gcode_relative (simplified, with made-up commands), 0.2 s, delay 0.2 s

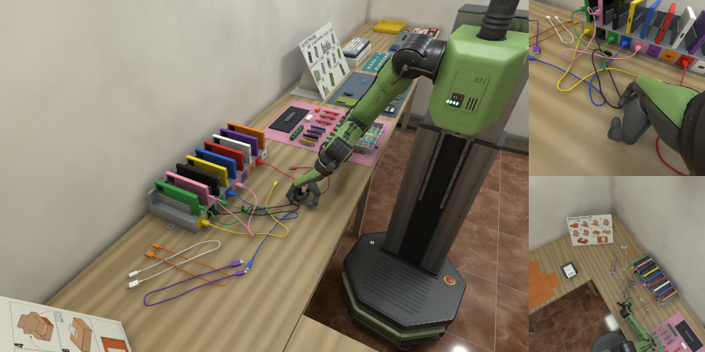R 407 -311 2, 33 25 -91, 26 -95 -17, 13, tips 17 30 106, 17 72 109, 7 44 74, -10 41 66. Base. Camera 1112 95 789, -61 -49 -63, -61 79 -2

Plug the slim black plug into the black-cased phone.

G91 G1 X-10.8 Y17.8 Z0.5 A0.5 B-0.6 C3.6 S5.4
M100 (index) 1.0 -3.7 -2.1
M100 (base) 0.3 0.0 0.0
